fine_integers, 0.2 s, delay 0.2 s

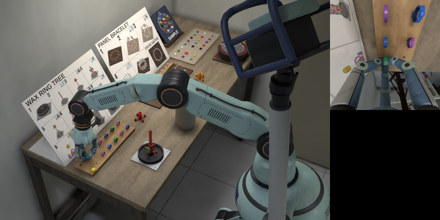R 630 165 37, 2 9 -100, -81 58 4, 4, tips 0 -9 147, 9 5 147, -9 5 147. Base. Camera -63 1022 1186, 29 -70 -65, -92 -39 1
62979,16475,3671,-14071,27380,1152,372,0,-908,14674,876,529,14677,-892,510,14700,0,0,0

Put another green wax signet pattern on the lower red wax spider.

62977,16680,3663,-14073,27385,1148,65,0,-807,14574,776,429,14576,-692,410,14600,-1,2,0
